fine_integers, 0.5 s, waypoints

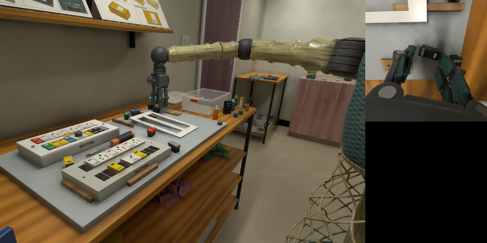R 667 -681 846, -1 0 -100, 43 -90 0, 53. Base. Camera 841 388 1138, -26 -91 -34, -97 25 5
66699,-68099,84597,30636,6871,-166,5285,0,0,0

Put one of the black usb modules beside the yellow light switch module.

66703,-68355,83452,30644,6864,-140,5287,0,0,-1
